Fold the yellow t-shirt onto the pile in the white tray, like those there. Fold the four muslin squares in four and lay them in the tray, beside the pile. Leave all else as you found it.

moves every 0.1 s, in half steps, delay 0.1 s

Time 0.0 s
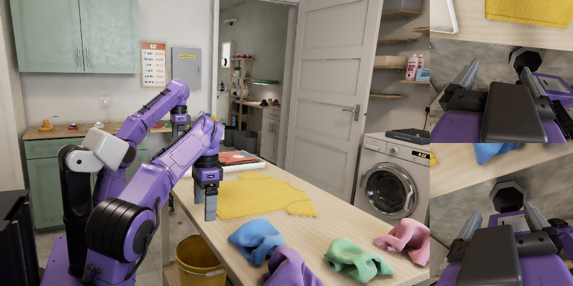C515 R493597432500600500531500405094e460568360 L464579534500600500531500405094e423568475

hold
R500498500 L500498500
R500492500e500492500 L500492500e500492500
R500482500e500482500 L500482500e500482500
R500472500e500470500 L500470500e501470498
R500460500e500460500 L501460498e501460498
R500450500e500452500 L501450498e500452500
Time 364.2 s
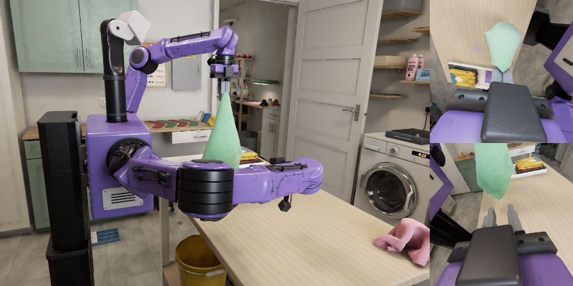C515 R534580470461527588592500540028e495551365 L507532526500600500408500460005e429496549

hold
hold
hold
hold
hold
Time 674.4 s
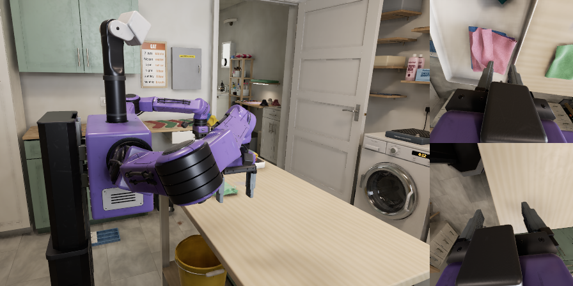C515 R514591442500600500592500540085e488543362 L482604607500600500540500408035e398547606

L492510529
hold
hold
hold
hold
L501518503500494500500
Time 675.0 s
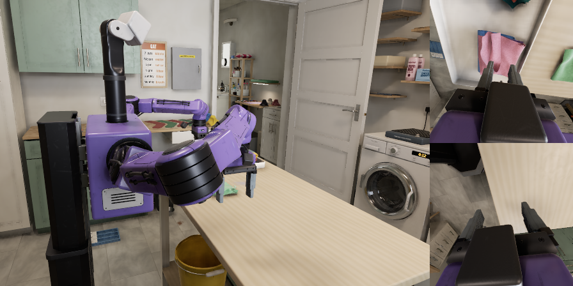C515 R514591442500600500592500540085e488543362 L481605611500600500540500408035e397548606

L502536507500488500497e503514503
L501550509500484500500
L501554509500484500500
L501556509501484498500
L499552508501484498500
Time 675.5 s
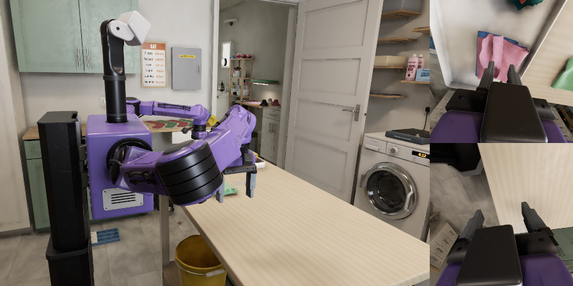C515 R514591442500600499592500540085e488543362 L481614613500600500548500412032e398551607

L500538506
L499522504500494500500
hold
L500502500
hold
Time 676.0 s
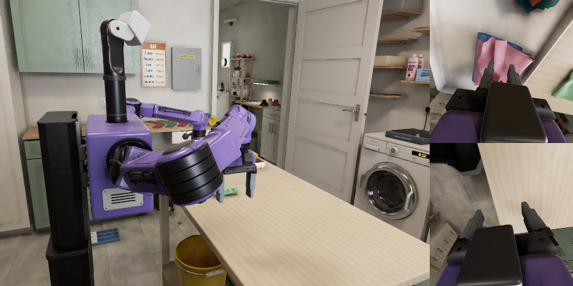C515 R514591442500600500592500540085e488543362 L481619613500600500553500415032e398552607

hold
L499510502500500500496
L499520504
L499530504
L501530504
L499522502
L500512500
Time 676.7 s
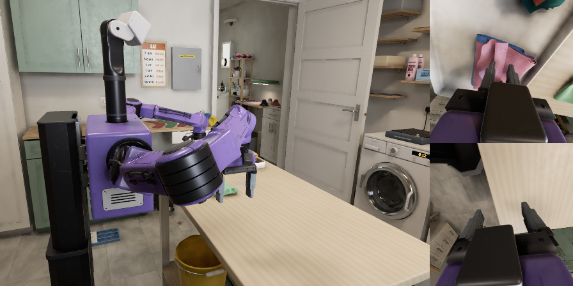C515 R514591442500600499592500540085e488543362 L481623614500600500552500415028e399552607

hold
hold
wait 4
L500504500
L500506500499500497495
hold
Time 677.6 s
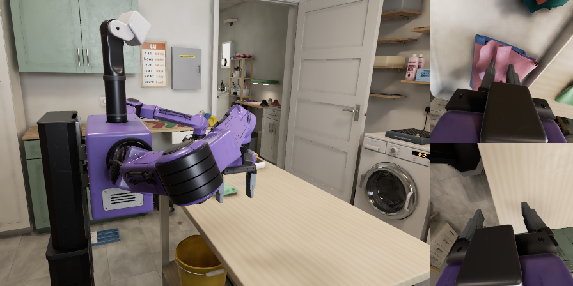C515 R514591442500600500592500540085e488543362 L481624614500600500553500415028e399552607

hold
L500502500500500500500
hold
L499500502
L497500503
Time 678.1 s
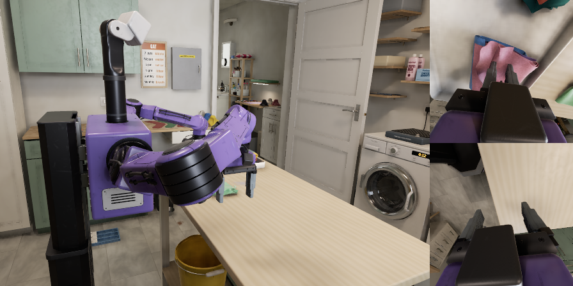C515 R514591442500600500592500540085e488543362 L481625614500600500552500415023e399553607

L497500503500500500493
hold
hold
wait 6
L503500497
L504500495500500500485
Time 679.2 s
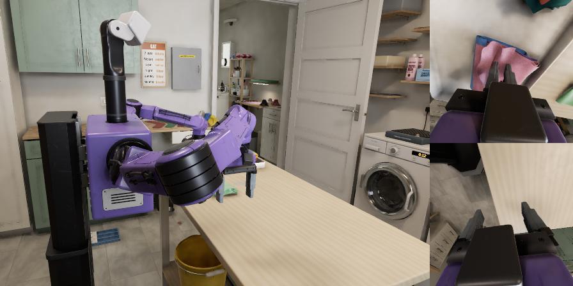C515 R514591442500600500592500540085e488543362 L481625614500600500552500415016e399553607

L504500495
L502500494
L502500494
hold
hold
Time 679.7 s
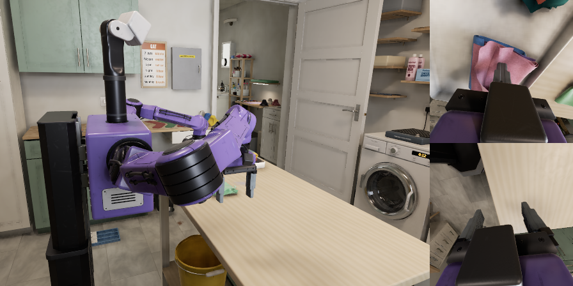C515 R514591442500600500592500540085e488543362 L481625613500600500552500415000e399552607

L501500498
hold
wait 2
L498482499
L496466499500502500514
L489456496500510500509
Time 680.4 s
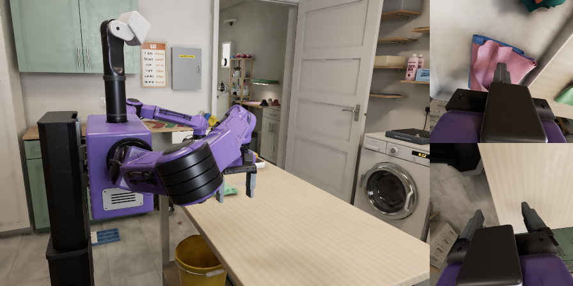C515 R514591442500600499592500540085e488543362 L481623613501600500552499415000e399552607

L479456493500520500518
L467462491500530500500
L459468490502534501509
L457474490501536503500
L459478490501536503506
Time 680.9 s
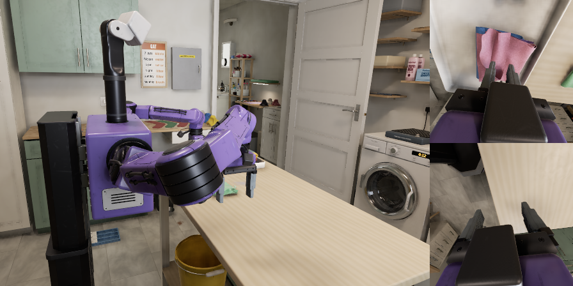C515 R514591442500600500592500540085e488543362 L475616611501600500536500407027e391557607

L463484491499534502500
L469488492499530502503
L477494494499524502500
L482496496500518500500
hold
